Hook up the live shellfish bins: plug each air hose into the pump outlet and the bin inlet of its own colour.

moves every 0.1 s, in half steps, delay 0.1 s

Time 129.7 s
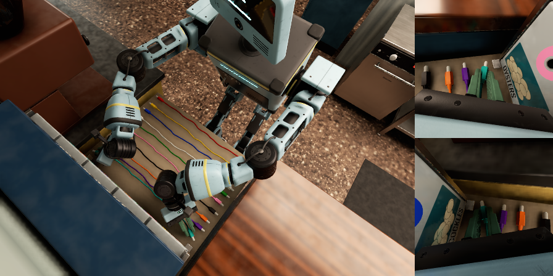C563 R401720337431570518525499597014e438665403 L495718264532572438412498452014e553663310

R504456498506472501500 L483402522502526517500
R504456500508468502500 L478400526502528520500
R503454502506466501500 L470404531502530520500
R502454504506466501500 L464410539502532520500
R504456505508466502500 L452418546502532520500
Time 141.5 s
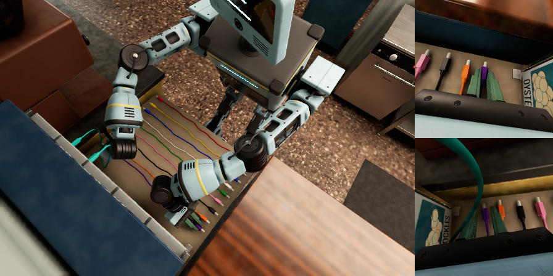C563 R407717344440571537552500585028e442655397 L503726269555571455437500422014e544668318

hold
hold
hold
R498506499
R498514499500502500500
R500522500500504500500
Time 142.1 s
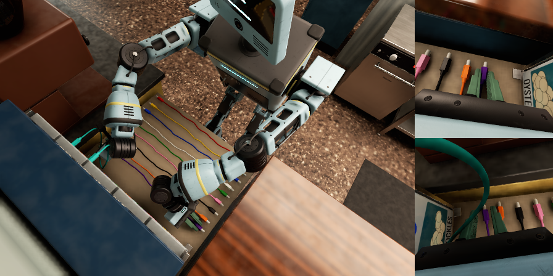C563 R407717344440571537552500585028e442656397 L503726269555571455437500422014e544668318

R500526500
R500526500500502500500
R500520500
R500514500
R500508500
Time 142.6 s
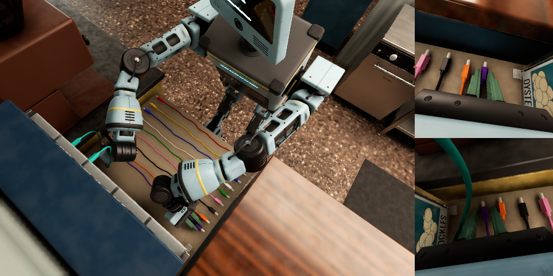C563 R407723344441571538554500584028e443660396 L503726269555571455437500422014e544668318

R500504500
hold
R500500500500500500472
hold
hold
